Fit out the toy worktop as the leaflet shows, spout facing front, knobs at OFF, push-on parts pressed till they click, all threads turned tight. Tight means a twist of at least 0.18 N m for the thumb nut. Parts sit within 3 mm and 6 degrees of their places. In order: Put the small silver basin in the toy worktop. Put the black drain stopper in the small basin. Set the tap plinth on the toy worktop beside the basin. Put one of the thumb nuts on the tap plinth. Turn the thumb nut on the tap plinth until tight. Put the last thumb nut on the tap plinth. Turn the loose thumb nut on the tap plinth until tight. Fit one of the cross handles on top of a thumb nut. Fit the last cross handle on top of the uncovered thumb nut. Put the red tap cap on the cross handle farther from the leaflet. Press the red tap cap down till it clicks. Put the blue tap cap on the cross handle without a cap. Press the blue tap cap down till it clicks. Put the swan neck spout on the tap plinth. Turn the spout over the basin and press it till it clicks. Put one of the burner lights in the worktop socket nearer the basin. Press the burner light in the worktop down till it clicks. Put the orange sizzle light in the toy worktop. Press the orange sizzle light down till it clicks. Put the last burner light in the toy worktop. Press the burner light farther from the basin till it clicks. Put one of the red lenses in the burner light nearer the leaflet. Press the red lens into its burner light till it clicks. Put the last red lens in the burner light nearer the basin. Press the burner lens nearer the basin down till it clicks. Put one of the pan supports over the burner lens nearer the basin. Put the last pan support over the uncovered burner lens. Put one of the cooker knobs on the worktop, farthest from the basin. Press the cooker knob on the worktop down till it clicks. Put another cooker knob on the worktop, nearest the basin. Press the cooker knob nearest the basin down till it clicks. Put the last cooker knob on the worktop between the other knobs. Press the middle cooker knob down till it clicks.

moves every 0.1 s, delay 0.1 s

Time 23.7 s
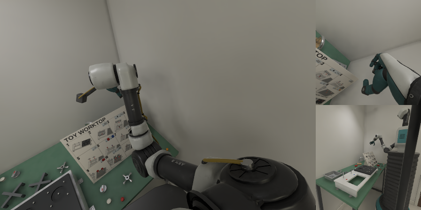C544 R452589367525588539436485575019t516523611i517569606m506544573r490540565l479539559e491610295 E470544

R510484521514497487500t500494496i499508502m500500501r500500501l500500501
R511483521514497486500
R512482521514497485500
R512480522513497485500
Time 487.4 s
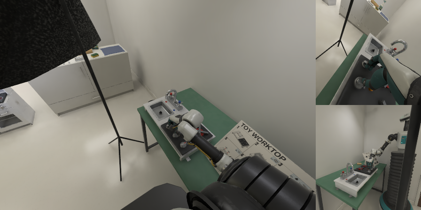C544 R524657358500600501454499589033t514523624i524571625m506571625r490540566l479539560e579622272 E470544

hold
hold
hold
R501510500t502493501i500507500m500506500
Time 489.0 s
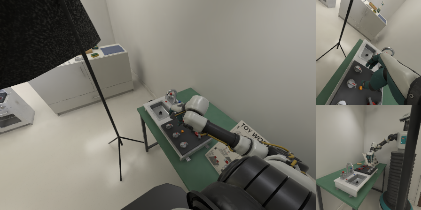C544 R524635357500600500454500589047t515516625i524577625m506577625r490540566l479539560e595602284 E470544

hold
hold
hold
hold
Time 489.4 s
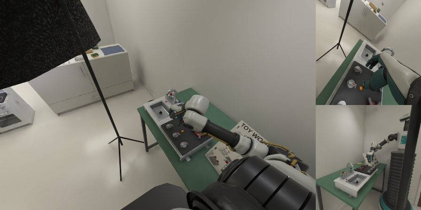C544 R524635357500600500454500589047t515516625i524577625m506577625r490540566l479539560e595602284 E470544

hold
hold
hold
hold
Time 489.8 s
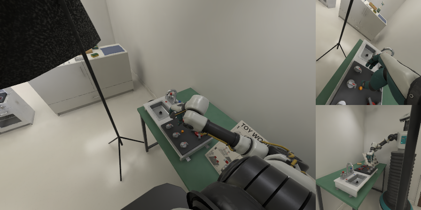C544 R524635358500600500454500589047t515516625i524577625m506577625r490540566l479539560e595602284 E470544

done
